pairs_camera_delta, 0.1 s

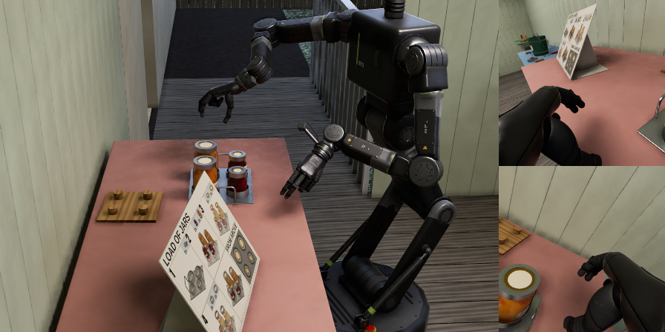R -121 -172 2244, -29 91 29, -96 -28 -7, 67, tips 15 6 124, 24 87 126, 7 88 126, -10 40 66, -22 39 59. L 121 73 2022, -57 77 29, 22 -19 96, 78, tips 15 0 124, 24 -93 126, 6 -93 126, -10 -41 66, -22 -39 59. Base. Camera 1026, 1 -90 -44

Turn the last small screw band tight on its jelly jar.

R: position x=-11 y=-24 z=+38 rotation rx=+3.8 ry=-5.4 rz=+0.3 thumb thumb_x=+0 thumb_y=+0 thumb_z=+0 index index_x=+0 index_y=+0 index_z=+0 middle middle_x=+0 middle_y=+0 middle_z=+0 ring ring_x=+0 ring_y=+0 ring_z=+1 little little_x=+0 little_y=+0 little_z=+0 | L: position x=+21 y=+0 z=-39 rotation rx=-3.2 ry=+7.6 rz=-4.1 index index_x=+0 index_y=+0 index_z=+0 middle middle_x=+0 middle_y=+0 middle_z=+0 ring ring_x=+0 ring_y=+0 ring_z=+0 little little_x=+0 little_y=+0 little_z=+0 | base forward=+0 left=+0 turn_left=+0.0
